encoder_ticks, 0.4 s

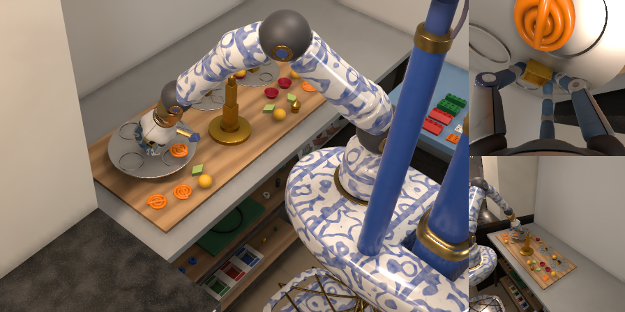R joints -54 38 -22 107 -8 14 -51, 536 284 81, 46 4 -89, -13 99 -3, 26, tips 0 -44 148, 7 6 148, -7 6 148. Torso joints 530. Base. Camera -419 944 1188, 50 -51 -71, -69 -72 4
1430,2484,1800,3260,1955,2212,1470,26,0,-44,148,7,6,148,-7,6,148,530,0,0,2048

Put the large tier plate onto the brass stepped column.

1403,2419,1744,3245,1976,2310,1474,11,0,-26,144,3,-8,143,-5,-5,143,531,0,0,2048
